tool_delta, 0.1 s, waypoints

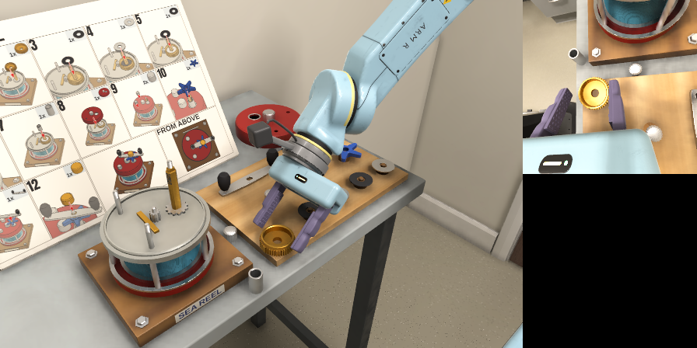R 0 409 451, -55 62 -56, -71 0 70, 57. Camera 449, -1 59 81, 100 1 0

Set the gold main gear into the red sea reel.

R495498504500500500500
